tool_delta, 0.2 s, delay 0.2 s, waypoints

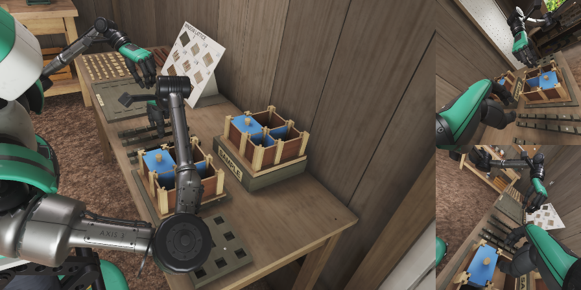R -139 484 693, -3 100 9, -41 -9 91, 38, tips 15 20 125, 23 73 126, 6 73 126, -10 40 66, -22 39 59. L -212 455 900, 29 94 -17, -80 34 50, 18, tips 15 -30 124, 24 -63 125, 7 -63 125, -10 -40 66, -22 -39 60. Base. Camera 703, 4 61 79, 100 -6 0

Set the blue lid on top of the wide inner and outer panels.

done
